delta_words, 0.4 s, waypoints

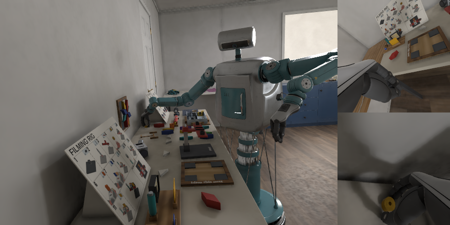R -221 437 1753, 0 100 1, -69 -1 72, 42, tips 15 19 124, 24 76 125, 6 76 125. L 406 300 816, 0 100 -1, 85 0 53, 0, tips 14 -44 124, 24 -51 125, 6 -53 125. Base. Camera 454, -2 19 98, 100 8 0

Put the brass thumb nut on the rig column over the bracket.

R right 0 close 12t500506500i500492500m500494500 L right 0t501497499i500502500m500502500 B500500500
